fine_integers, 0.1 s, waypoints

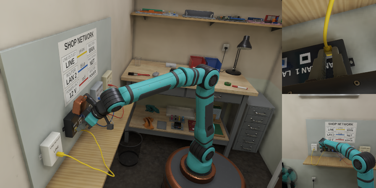R 753 437 147, 68 1 -73, 0 100 1, 13. Camera 411 1151 713, 9 -89 -44, -99 -13 7
75323,43706,14711,119,23961,133,1310

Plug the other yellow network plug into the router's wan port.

75462,43699,14623,93,23859,116,2810
